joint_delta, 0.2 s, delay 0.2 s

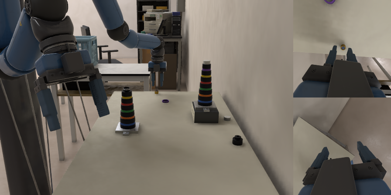R joints 30 -8 132 0 -100 0, 395 -398 278, 37 -21 -91, -50 -87 0, 94. L joints 72 23 58 0 -81 -153, 228 671 60, 0 -1 -100, -99 -16 0, 35. Torso joints 831. Base. Camera 689 -862 480, -31 90 -30, 95 32 -1

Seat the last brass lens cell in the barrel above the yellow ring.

R499500500499500501500 L511520450501533493500 B500500500
